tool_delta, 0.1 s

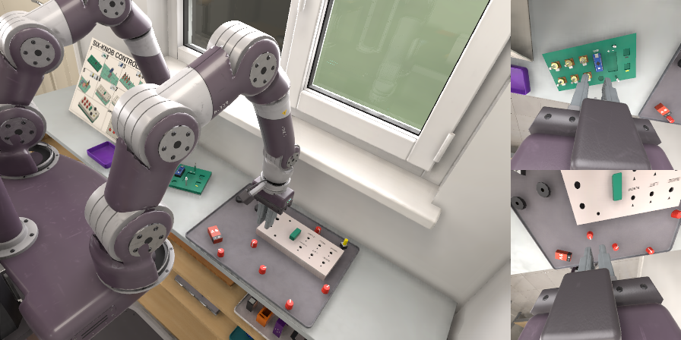R 113 646 593, -1 100 0, 79 1 -61, 14. L -168 659 847, 6 99 13, 82 2 -57, 28. Base. Camera 1507, 8 63 77, 99 -13 0

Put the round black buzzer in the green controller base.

R500500501499500500500 L524561507499507499500 B500500500
